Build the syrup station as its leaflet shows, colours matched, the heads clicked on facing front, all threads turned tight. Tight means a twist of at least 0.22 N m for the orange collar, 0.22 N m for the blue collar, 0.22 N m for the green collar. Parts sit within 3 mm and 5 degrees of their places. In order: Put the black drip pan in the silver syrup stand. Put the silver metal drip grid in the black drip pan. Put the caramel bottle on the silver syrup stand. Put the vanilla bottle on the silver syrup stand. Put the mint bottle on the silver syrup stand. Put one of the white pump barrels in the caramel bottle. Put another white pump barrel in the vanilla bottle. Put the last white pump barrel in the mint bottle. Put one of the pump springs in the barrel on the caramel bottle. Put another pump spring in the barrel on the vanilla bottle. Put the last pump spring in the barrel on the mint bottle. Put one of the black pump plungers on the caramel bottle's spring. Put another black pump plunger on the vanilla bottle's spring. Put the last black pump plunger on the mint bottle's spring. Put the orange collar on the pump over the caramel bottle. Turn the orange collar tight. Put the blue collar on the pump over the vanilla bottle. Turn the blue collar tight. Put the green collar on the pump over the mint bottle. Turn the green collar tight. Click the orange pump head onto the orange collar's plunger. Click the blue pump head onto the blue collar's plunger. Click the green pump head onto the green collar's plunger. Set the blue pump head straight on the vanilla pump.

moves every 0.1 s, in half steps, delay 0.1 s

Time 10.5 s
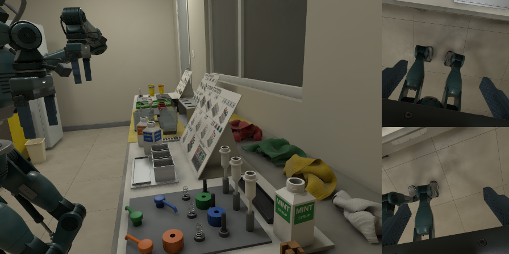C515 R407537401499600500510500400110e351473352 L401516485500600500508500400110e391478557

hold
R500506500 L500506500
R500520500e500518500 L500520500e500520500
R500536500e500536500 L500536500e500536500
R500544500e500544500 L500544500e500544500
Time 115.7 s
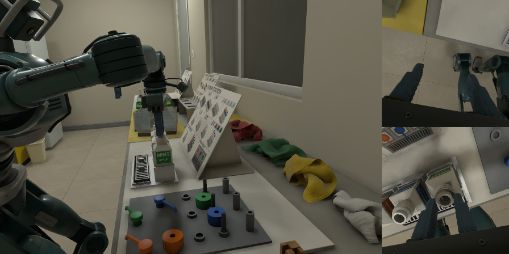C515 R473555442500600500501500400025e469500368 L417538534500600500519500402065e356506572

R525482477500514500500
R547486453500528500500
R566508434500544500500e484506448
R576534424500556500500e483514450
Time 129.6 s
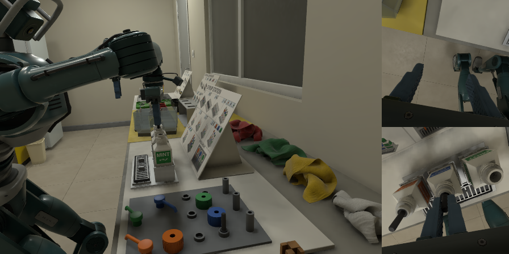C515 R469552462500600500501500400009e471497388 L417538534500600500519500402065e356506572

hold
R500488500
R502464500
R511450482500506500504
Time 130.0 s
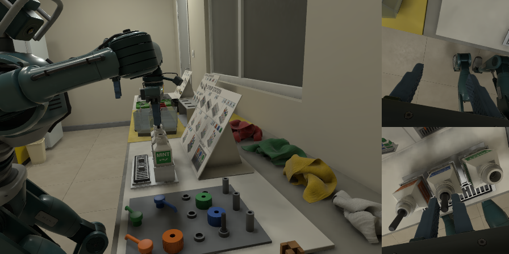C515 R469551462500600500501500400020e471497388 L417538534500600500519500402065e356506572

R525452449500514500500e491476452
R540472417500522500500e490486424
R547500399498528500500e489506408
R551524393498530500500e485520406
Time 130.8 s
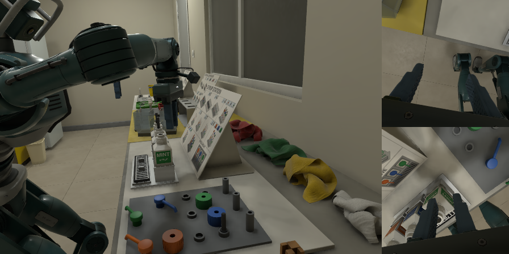C515 R485548428500600500467500406024e465498357 L417538534500600500519500402065e356506572

R551544397500538500500e466528433
R549544397500538500500e466528441
R549546397498538500500e467522451
R549548399498536498500
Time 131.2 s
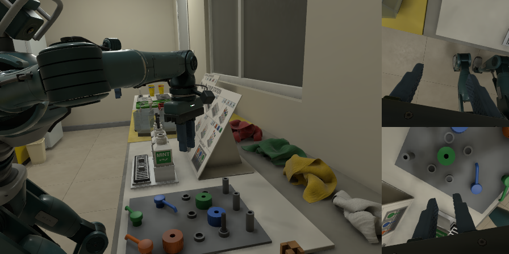C515 R496558406500600500441500420024e457504342 L417538534500600500519500402065e356506572

R549548399500534498500
R545548399500532500500
R545548403498528500500
R540542417498522500500
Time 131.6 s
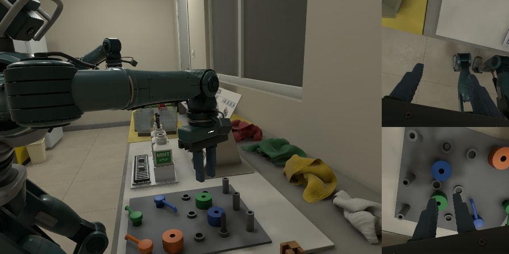C515 R506569383500600500421500438024e451509334 L417538534500600500519500402065e356506572

R530532437498516498500
R517518460500508498500
R506506484
hold
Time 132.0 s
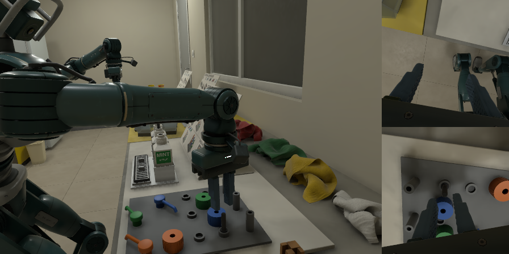C515 R513576369500600500414500449024e449512332 L417538534500600500519500402065e356506572

R500500502
hold
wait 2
R500500502
hold
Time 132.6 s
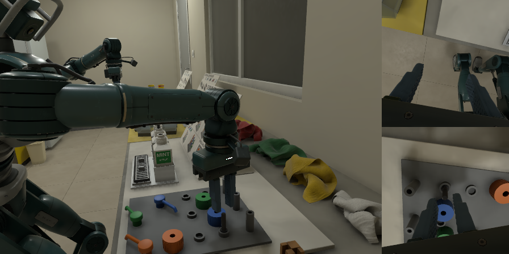C515 R513576369500600500414500449024e449512332 L417538534500600500519500402065e356506572

hold
hold
R498516502
R498532502
R500542502
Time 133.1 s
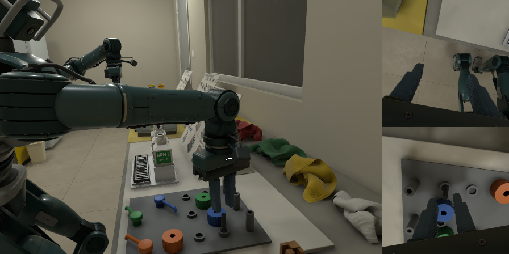C515 R513577369500600500414500449024e449512332 L417538534500600500519500402065e356506572

R500544500500500500484e506504508
R498530500
hold
hold
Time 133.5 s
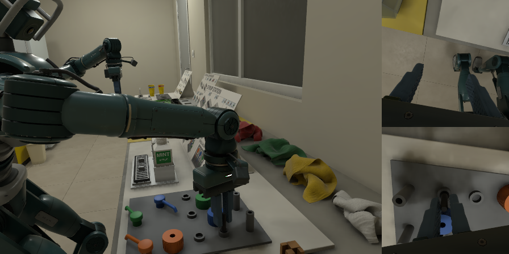C515 R513586369500600500414500449010e450513333 L417538534500600500519500402065e356506572

R500498500
R500482500
R498462504500498500497
R485438530500488500500
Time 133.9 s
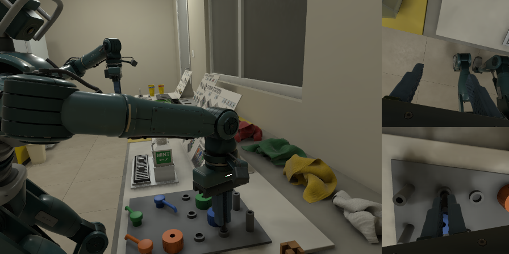C515 R513584369500600500414500449009e450513333 L417538534500600500519500402065e356506572

R470422557500476500500
R458422581500466500500
R449430597500460502500
R445440606500456502500e525474529
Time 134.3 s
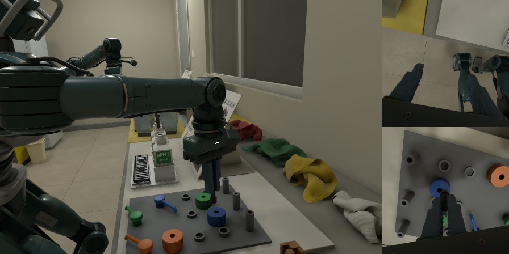C515 R507569380501600500424500435008e450510332 L417538534500600500519500402065e356506572

R443446608500452502500e531470539
R441450608500450500500e533472545
R441452610500450500500e536472555
R441454612502450502500e538468565
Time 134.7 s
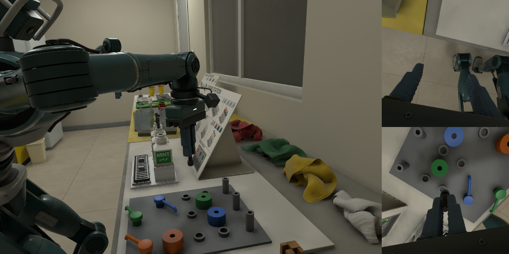C515 R494557404500600499452500412008e456504340 L417538534500600500519500402065e356506572

R441460612500452502500
R441464610500458502500
R441470606502462502500
R451482587502472500500
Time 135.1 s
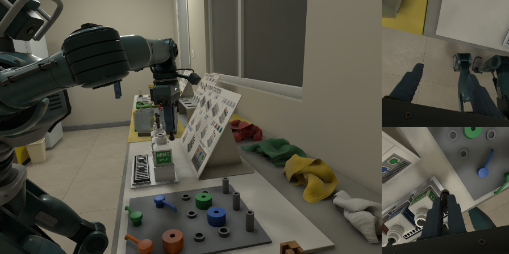C515 R481547428500600499486499401008e465497357 L417538534500600500519500402065e356506572

R466494561502482500500
R483500532
hold
hold
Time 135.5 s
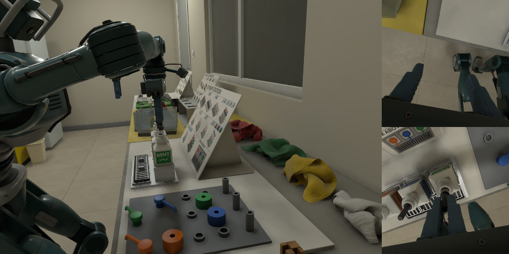C515 R473545442500600500501500400008e468495369 L417538534500600500519500402065e356506572

hold
hold
hold
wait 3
R498510498
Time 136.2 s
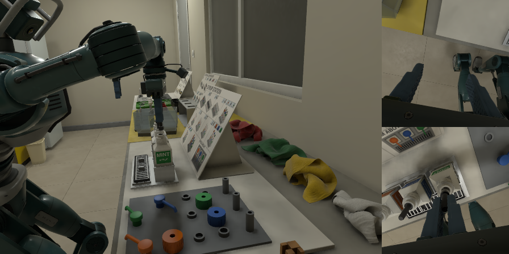C515 R473545442500600500501500400008e468495368 L417538534500600500519500402065e356506572

R498520498
R498524500e502506502
R498524500e502506502
R498524500e502508502
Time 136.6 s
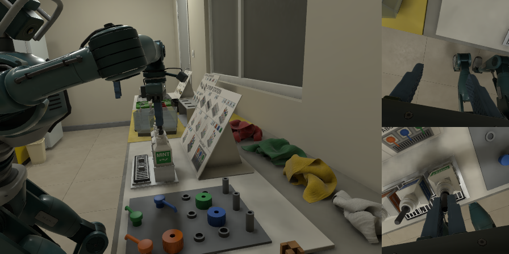C515 R473548442500600500501500400008e468496368 L417538534500600500519500402065e356506572

R500520500e502508502
R500510500e500502500
hold
hold
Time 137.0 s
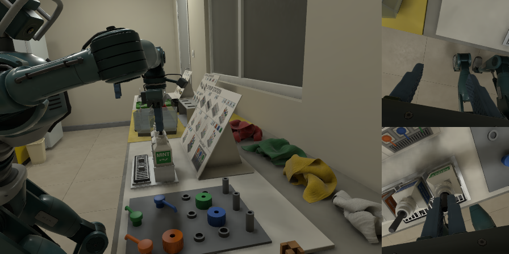C515 R473552442500600500501500400008e469497368 L417538534500600500519500402065e356506572

hold
R500502500500500500512
hold
hold
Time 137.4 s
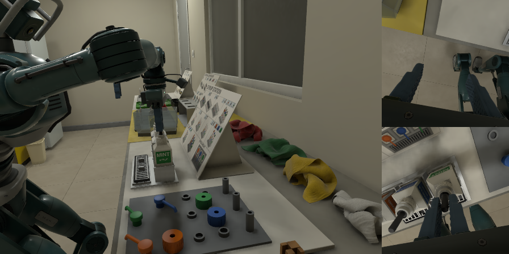C515 R473552442500600500501500400017e469497368 L417538534500600500519500402065e356506572

hold
R500486500
R502462500
R505450480500500500536
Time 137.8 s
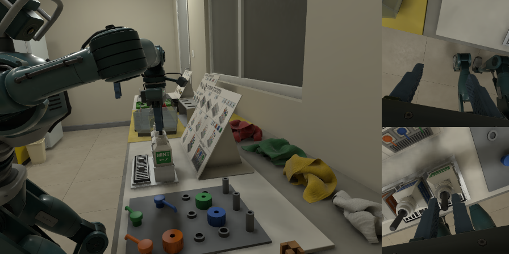C515 R473550442500600500501500400020e468497368 L417538534500600500519500402065e356506572

R510452444
R517472412
R519500393
R519524387498500500500e455528403
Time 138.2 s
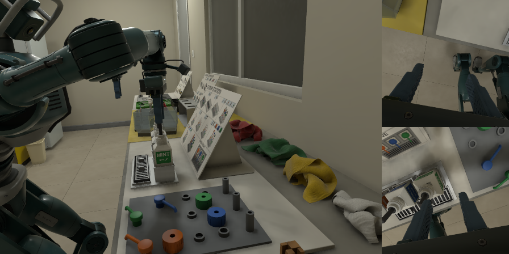C515 R476542428500600501501501400045e465495358 L417538534500600500519500402065e356506572

R519536385e449530410
R519540389e442534414
R519546389
R519550391
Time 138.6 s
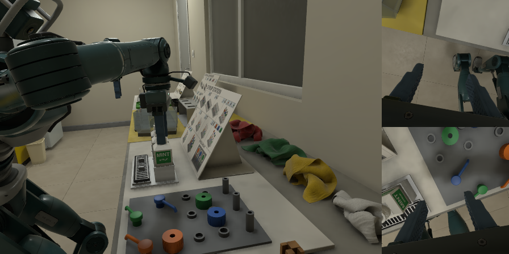C515 R479550403500600500501500400056e453503337 L417538534500600500519500402065e356506572

R517554392498500500500
R517556396
R517560398498500500500
R517566402
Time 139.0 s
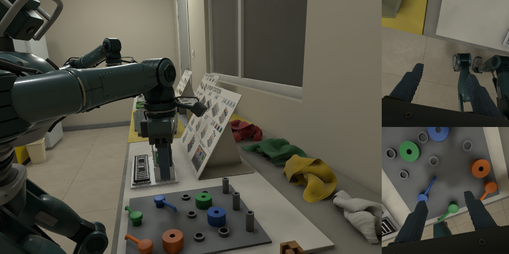C515 R483563380500600500501500400056e438511323 L417538534500600500519500402065e356506572

R515570410498500500500
R510568430
R505558456
R503538478
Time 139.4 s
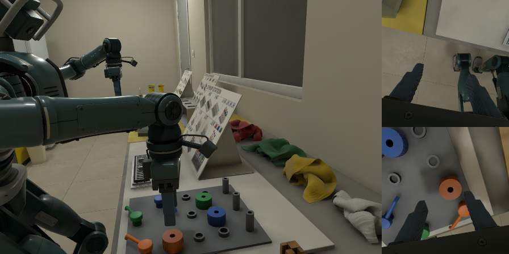C515 R486578363500600500501500400056e428515317 L417538534500600500519500402065e356506572

R502516492
R502504498500500500500
R500500502
hold
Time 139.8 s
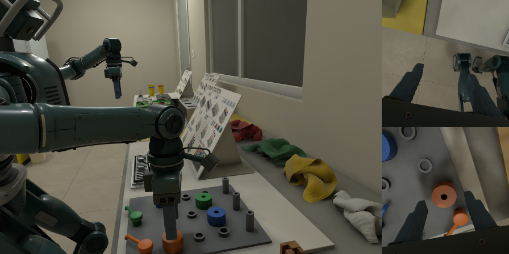C515 R486581361500600500501500400056e427515317 L417538534500600500519500402065e356506572

hold
hold
R500498502
hold
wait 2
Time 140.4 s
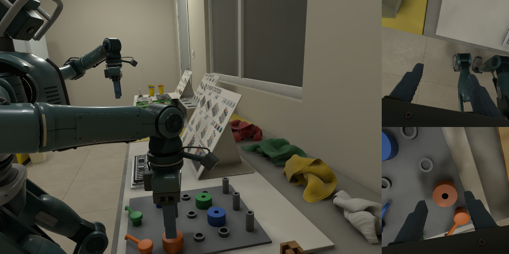C515 R486581361500600500501500400056e428515317 L417538534500600500519500402065e356506572

R498516502
R496534502
R496544500
R498544500500498500479
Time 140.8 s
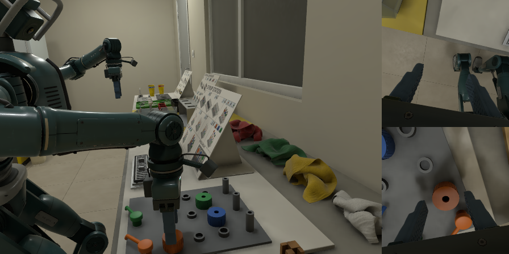C515 R486586361500600500501500400056e428515317 L417538534500600500519500402065e356506572

R500528500
hold
hold
R500498500
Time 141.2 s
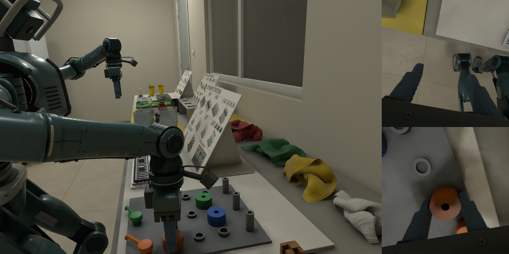C515 R486590361500600500502500400041e429516318 L417538534500600500519500402065e356506572

R500488500500500500493
R500472502500500500504
R498444516500492500500
R495418534500484500500
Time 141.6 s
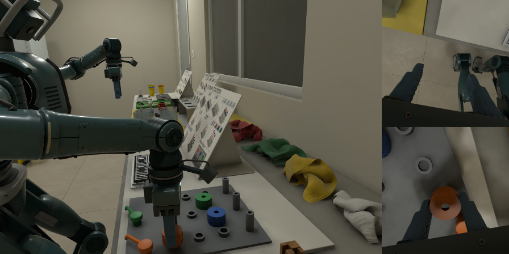C515 R486586362500600500502500400041e428515317 L417538534500600500519500402065e356506572

R490408560500478502500
R488412582500472502500
R485420596500468500500e555476532 Le500500498
R483430604500466500500
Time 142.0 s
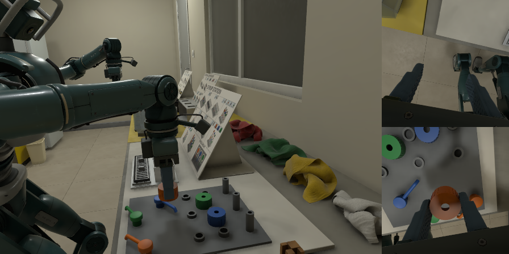C515 R483567376500600500522500402041e433514320 L417538534500600500519500402065e356506572

R483436608500464500500
R481442611502462502500
R481446613502462502500
R481450615500460500500e566458578
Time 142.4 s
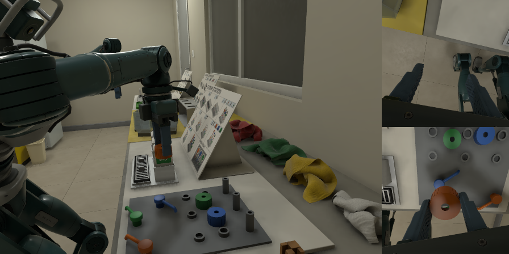C515 R479553400500600500548500412041e448507331 L417538534500600500519500402065e356506572

R481456615500460500500e561456590
R481458617502460500500e555462598
R481460619502460502500e547466601
R479464619502460502500e539468609
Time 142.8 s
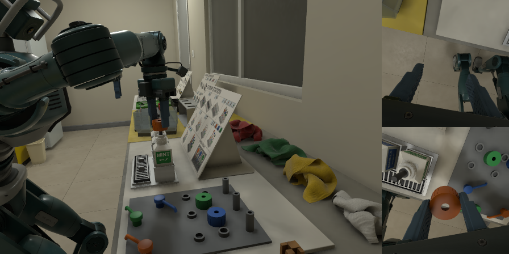C515 R475542426500600499572500431041e461498351 L417538534500600500519500402065e356506572

R479468619502462500500e531472613
R478472621502464498500e523478619
R478478623500464500500e513482620
R478484623500466500500e503486620
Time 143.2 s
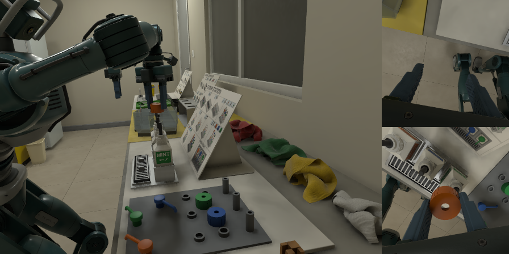C515 R471535452500600499589500455041e469491376 L417538534500600500519500402065e356506572

R481494619502470500500e495494616
R481508611502474500500
R486524584502480498500
R493534550502488498500
